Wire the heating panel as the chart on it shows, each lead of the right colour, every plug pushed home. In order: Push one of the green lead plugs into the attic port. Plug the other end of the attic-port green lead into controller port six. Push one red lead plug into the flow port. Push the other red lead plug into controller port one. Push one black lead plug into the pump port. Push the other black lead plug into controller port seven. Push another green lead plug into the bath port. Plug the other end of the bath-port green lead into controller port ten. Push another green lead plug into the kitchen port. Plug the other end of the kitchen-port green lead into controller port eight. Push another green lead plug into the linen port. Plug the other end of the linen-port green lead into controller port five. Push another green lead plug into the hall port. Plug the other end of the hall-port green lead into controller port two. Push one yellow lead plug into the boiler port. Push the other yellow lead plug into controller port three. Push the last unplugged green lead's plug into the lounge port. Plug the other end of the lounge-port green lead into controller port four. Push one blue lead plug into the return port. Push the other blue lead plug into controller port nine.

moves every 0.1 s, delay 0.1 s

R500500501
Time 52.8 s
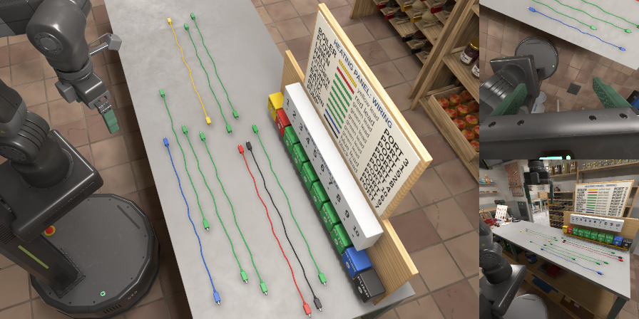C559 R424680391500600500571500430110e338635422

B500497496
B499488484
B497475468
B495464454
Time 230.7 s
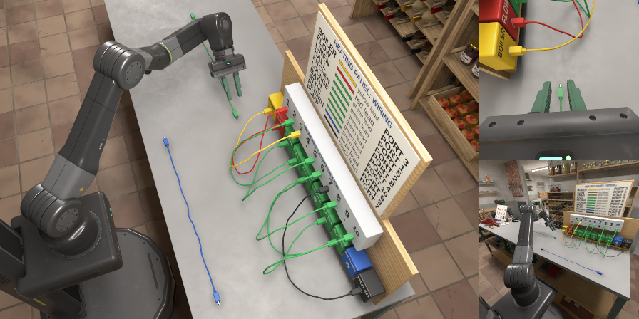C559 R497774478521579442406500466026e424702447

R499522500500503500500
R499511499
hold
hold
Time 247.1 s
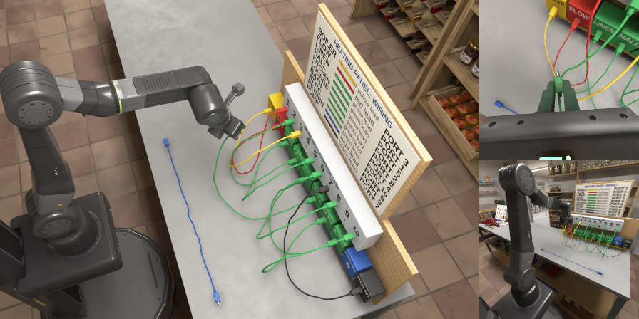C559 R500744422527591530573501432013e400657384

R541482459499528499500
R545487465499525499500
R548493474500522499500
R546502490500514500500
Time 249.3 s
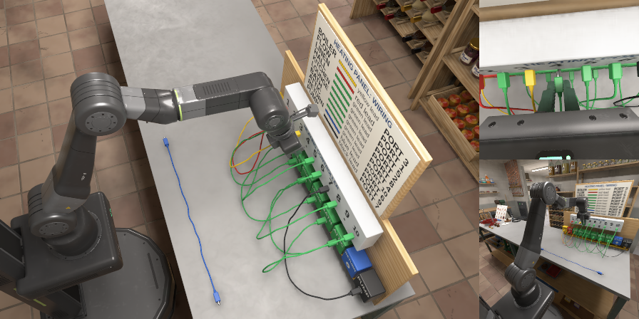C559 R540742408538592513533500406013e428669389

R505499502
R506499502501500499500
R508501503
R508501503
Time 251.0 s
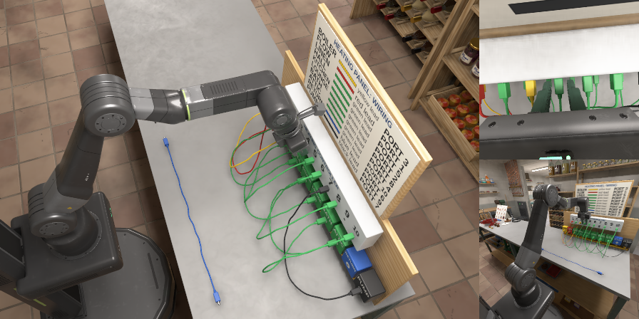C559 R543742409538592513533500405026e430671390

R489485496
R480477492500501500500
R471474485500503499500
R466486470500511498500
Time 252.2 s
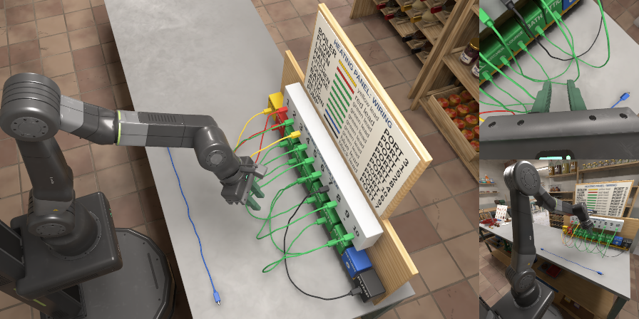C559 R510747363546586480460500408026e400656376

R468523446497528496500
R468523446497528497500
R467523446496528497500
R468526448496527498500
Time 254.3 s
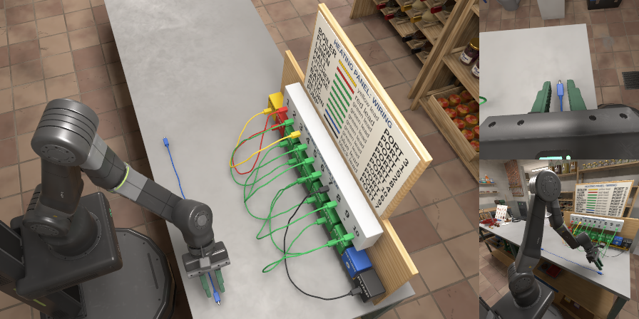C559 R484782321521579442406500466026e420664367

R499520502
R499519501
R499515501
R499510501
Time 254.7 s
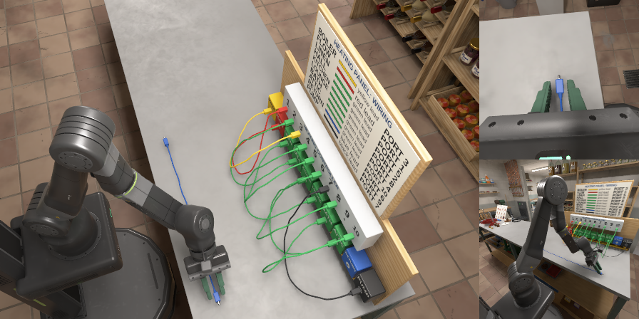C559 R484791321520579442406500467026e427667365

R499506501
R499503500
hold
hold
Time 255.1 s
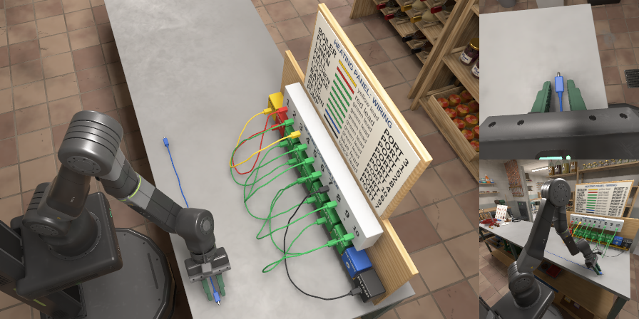C559 R484793321520579442406500467026e429668364

R499499501500500500474
hold
hold
hold
hold
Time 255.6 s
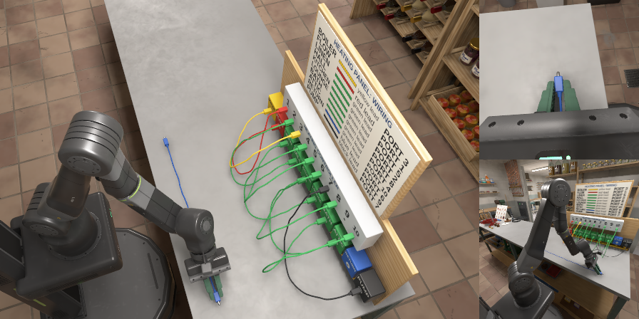C559 R484793321520579442406500467013e429668365

hold
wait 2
R499486500500499500500
R500471500500498500500
R501455500500496499500
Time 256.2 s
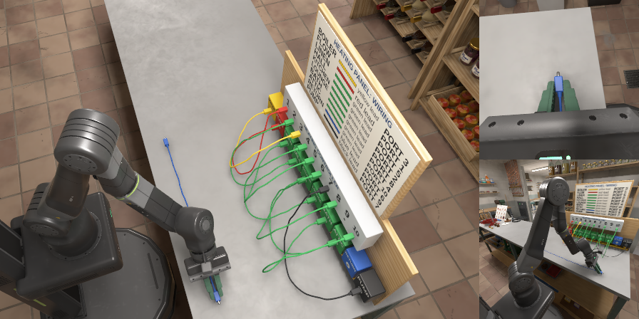C559 R484787321521579443406500465013e423665366

R504447500500493500500
R516452499500486500500
R529463498500478500500
R538475497500473500500
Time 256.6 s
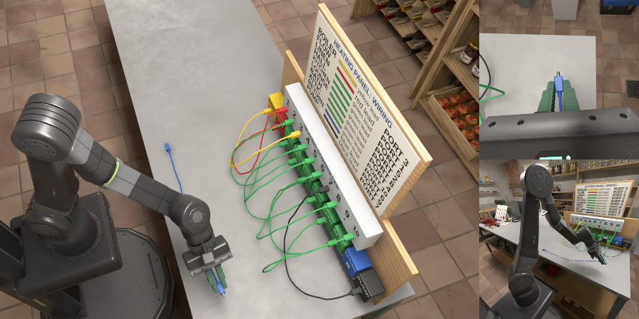C559 R494766321535579451419500442013e409659367

R541483498499471500500
R539488498499473500500
R535489498500475499500
R532489498500476500500
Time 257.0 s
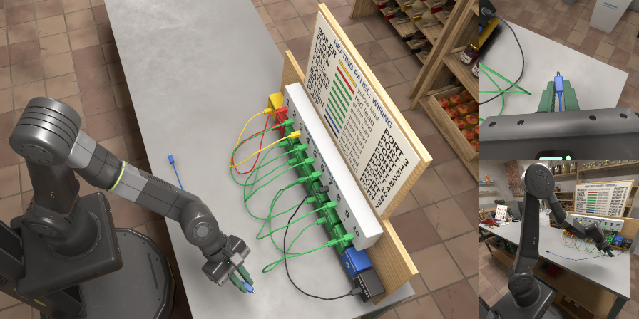C559 R509762320551579466444500417013e411660365

R531489499500476500500
R532489500500476500500
R533489500500475500500
R535489500500473500500
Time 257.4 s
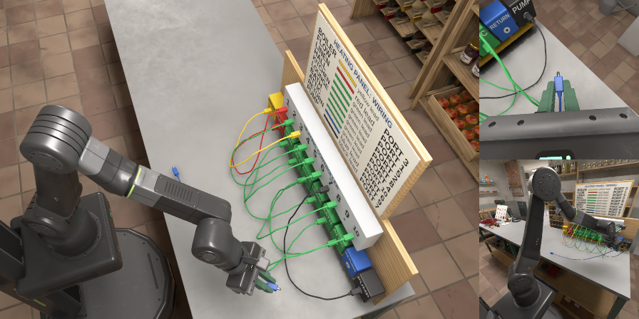C559 R523757319559579486476500403013e417662361

R536488501500472500500
R537487501500471500500
R540496502500472499500
R543509504500475499500
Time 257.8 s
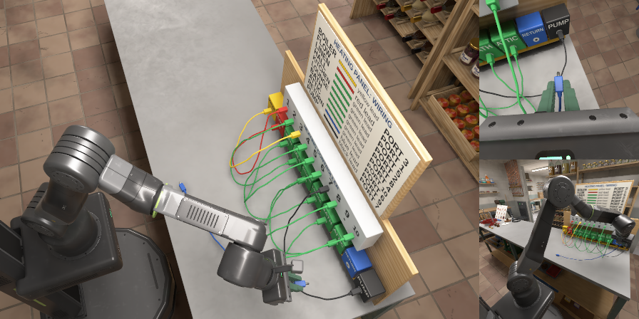C559 R540754319560579511518500402013e429670353

R541526509500484500500
R536539514500493500500
R529539521
R522530525
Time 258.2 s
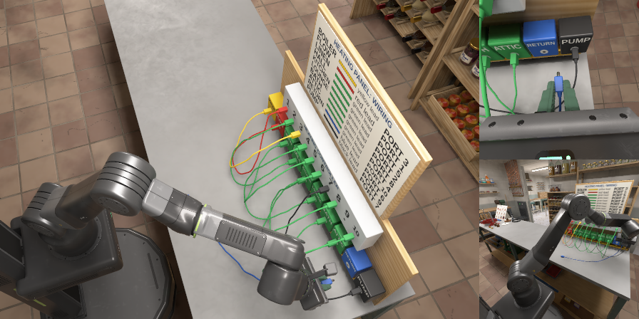C559 R557768325557579521533501406013e446684350

R515519524
R509511520
R504505513
hold
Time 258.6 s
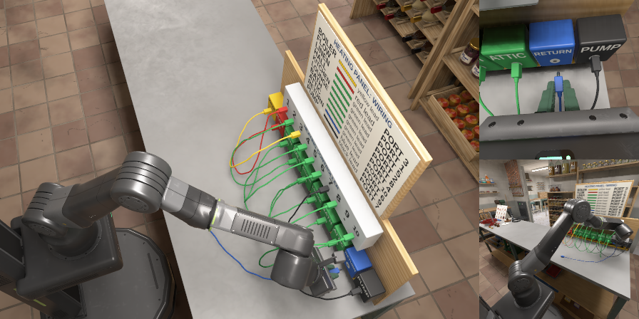C559 R562774333558579520533500406013e450687354

hold
R498499501
hold
hold
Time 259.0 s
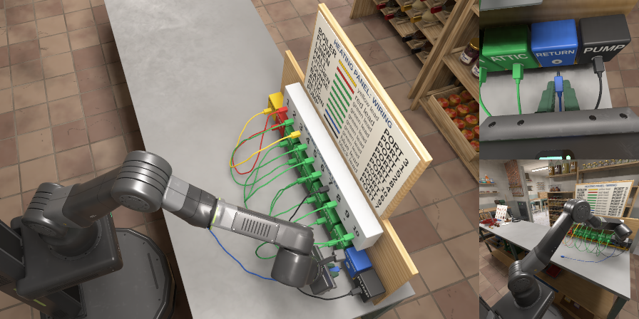C559 R562774333558579520533500406013e450687354

R504499502
R509499504
R509499504
R507498503
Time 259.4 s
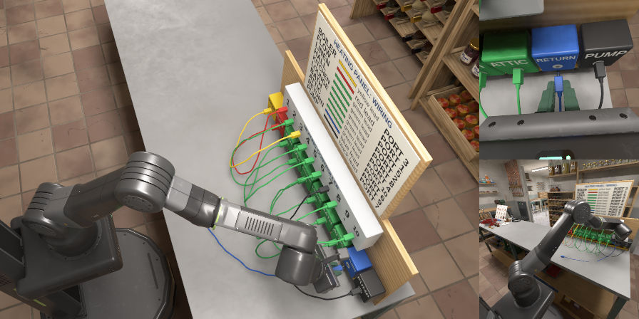C559 R565775334557579520533501406013e452689355

R505498503
R505499503500500499500
R506500503
R507501503500500499500
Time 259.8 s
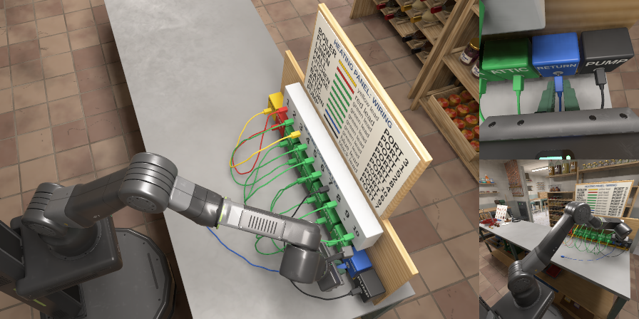C559 R567774335558579521533500406013e453691355

R508501503500500498500
R510501504
hold
hold
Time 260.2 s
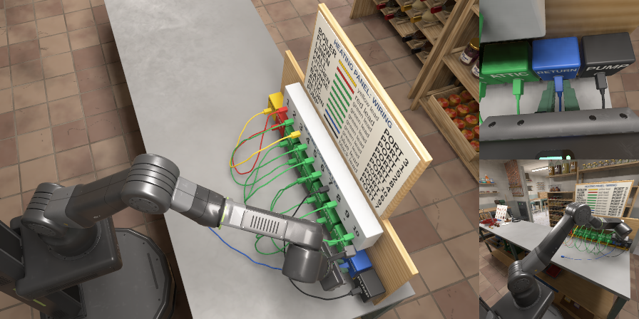C559 R568774335558579521533500406013e454692355

hold
R503501501500501499500
R500501500500501500513
hold
R500501501
hold
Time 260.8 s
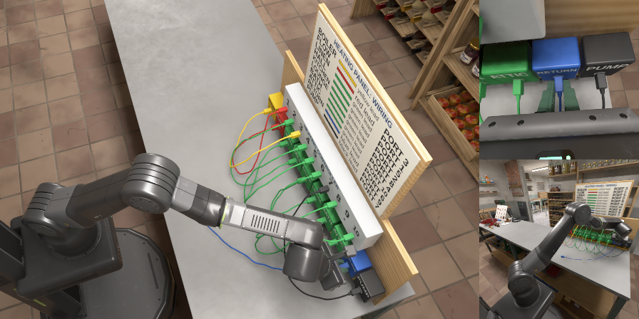C559 R568774335558579520533500406013e454692355

hold
hold
R497496500
R494491499
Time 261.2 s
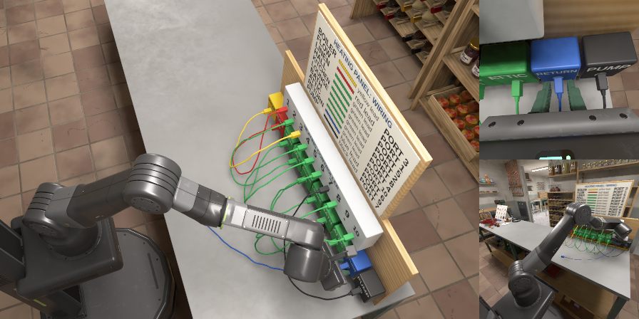C559 R569774336558579520533500405026e454691355

R490485497
R484474495
R477464493
R468458492500498500500
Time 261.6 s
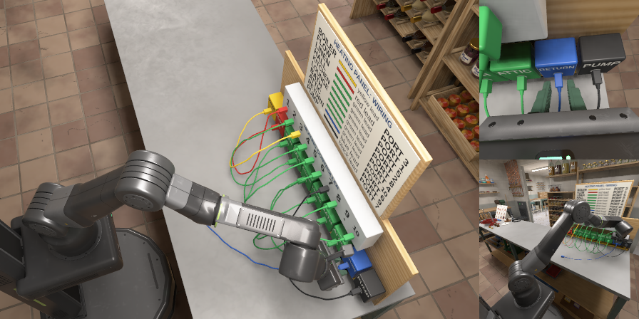C559 R564766334558579520532500405026e447684355

R461456494500496501500
R454463501499492501500
R447474510499486502500
R443486520499480503500
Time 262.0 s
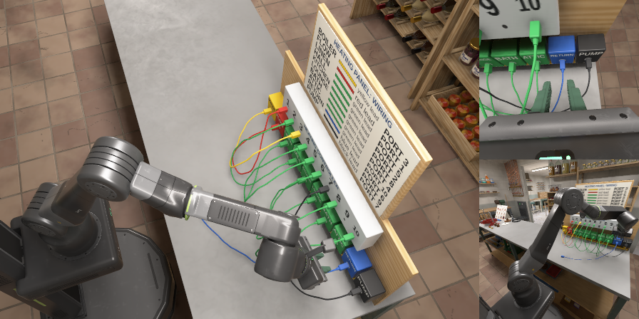C559 R543749333554580526544500410026e431671355

R443495527498476503500
R448504534498473503500
R453510538498471503500
R455513540497470503500
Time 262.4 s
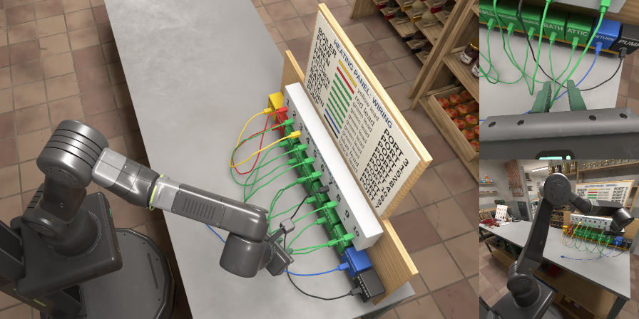C559 R523749345541582540571500429026e420664359

R456513540497470503500
R456513540497471503500
R456513539496471502500
R456513538496470501500
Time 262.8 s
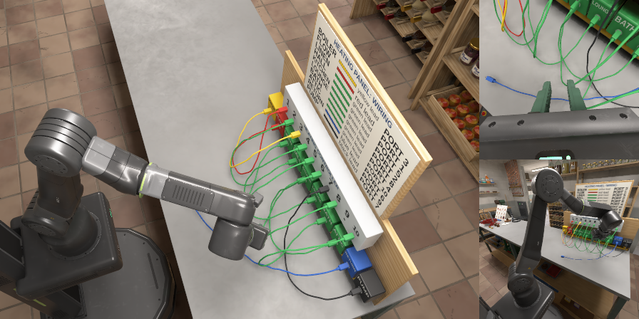C559 R504755361518585549594500466026e415661364

R456513538497471501500
R457513537496471501500
R457513536496471500500
R457513536496471500500
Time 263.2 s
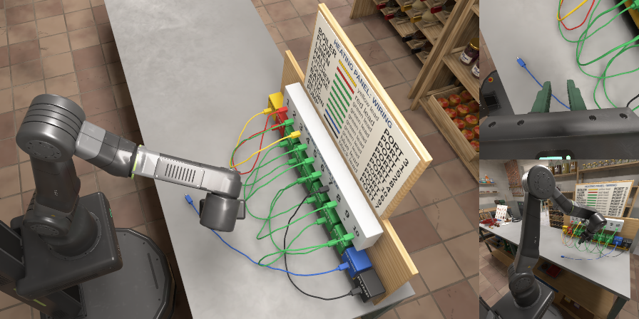C559 R486761377496588546600499509026e410659370

R458513534497472500500
R465516528497475499500
R474520521498480499500
R485521512499485499500
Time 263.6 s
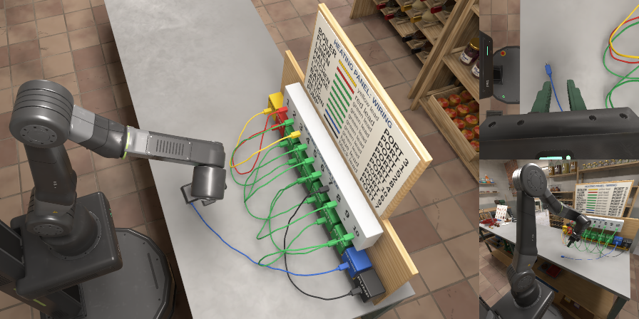C559 R469768391481591537588500547026e407658376

R493519505499491500500
R497511501499496500500
hold
hold
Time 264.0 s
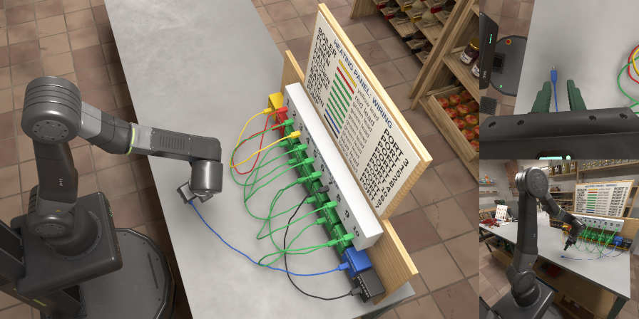C559 R467774393476591533582500557026e410659378

hold
R497507501
R493515502
R491520503500501500500
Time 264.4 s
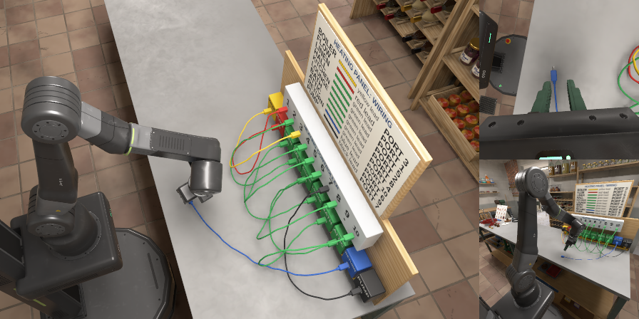C559 R466776393477591533582500557026e411660378

R490522504
R490523503500501500500
R492523502
R495521501
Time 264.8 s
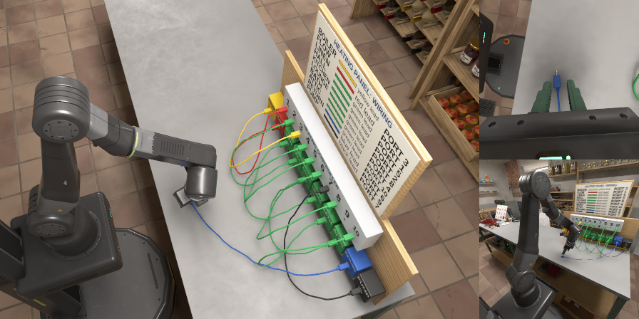C559 R462788395477591534583500556026e416662380

R497516501
R498511501
R499507500
R499504500
